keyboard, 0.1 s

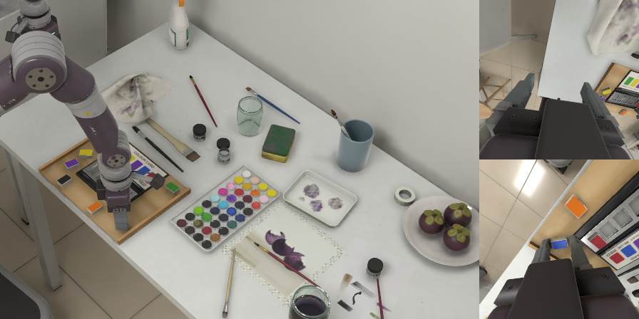R -210 1360 1040, 0 100 -1, -11 1 99, 41. L -431 1238 1426, 0 100 0, 78 0 -62, 94. Base. Camera 1385, 3 74 67, 100 -4 0

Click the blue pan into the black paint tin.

-
